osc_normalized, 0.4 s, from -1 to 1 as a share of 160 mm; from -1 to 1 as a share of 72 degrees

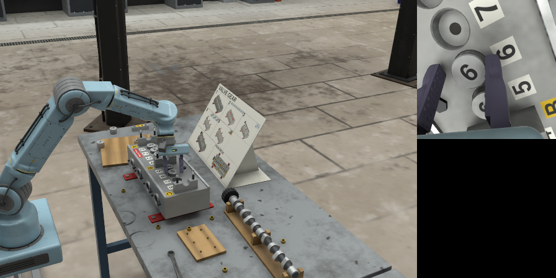R 564 -137 126, -11 -40 -91, -96 26 0, 41. Base. Camera 71 -1447 922, 40 81 -43, 90 -44 1

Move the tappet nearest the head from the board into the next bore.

[-0.005, 0.004, 0.081, 0.000, 0.000, 0.000, -0.07, 0.000, 0.000, 0.000]
